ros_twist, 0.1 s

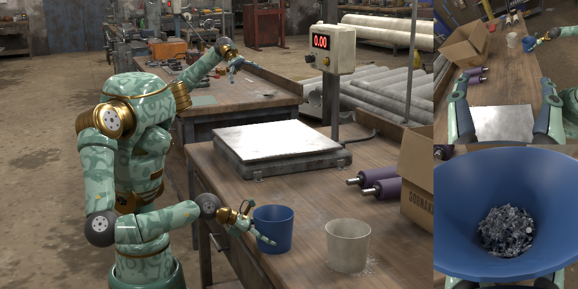R 473 -71 34, 76 45 -47, 51 -86 0, 83, tips 0 -46 97, 0 48 97. L 213 327 348, 73 -54 -42, -68 -65 -34, 83, tips 0 50 96, 0 -49 97. Camera 966 -1126 632, -49 82 -30, 86 50 -5

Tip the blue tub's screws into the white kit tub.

right_twist: {linear: {x: 0.000, y: 0.000, z: 0.000}, angular: {x: 0.00, y: 0.00, z: 0.00}}
right_gripper: {position: 0.068}
right_thumb: {thumb_x: 0.000, thumb_y: 0.011, thumb_z: 0.000}
right_index: {index_x: 0.000, index_y: -0.020, index_z: 0.000}
left_twist: {linear: {x: 0.000, y: 0.000, z: 0.000}, angular: {x: 0.00, y: 0.00, z: 0.00}}
left_gripper: {position: 0.083}
left_thumb: {thumb_x: 0.000, thumb_y: 0.000, thumb_z: 0.000}
left_index: {index_x: 0.000, index_y: 0.000, index_z: 0.000}
